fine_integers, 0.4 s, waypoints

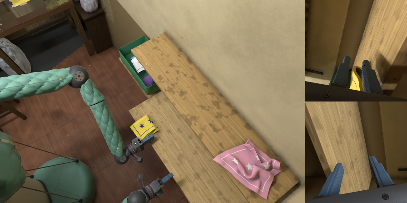R 728 -470 864, 95 4 -31, 31 1 95, 50. L 781 -226 822, 100 1 0, 0 -5 -100, 24. Base. Camera 595 -554 2079, 23 37 -90, 83 -55 -2
72783,-47047,86443,14191,14713,10680,4997,78063,-22644,82193,-12515,11835,-12410,2380,0,0,0

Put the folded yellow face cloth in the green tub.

72787,-47033,86449,14191,14714,10682,4997,78139,-24122,82186,-12493,11830,-12423,2380,-1,0,2
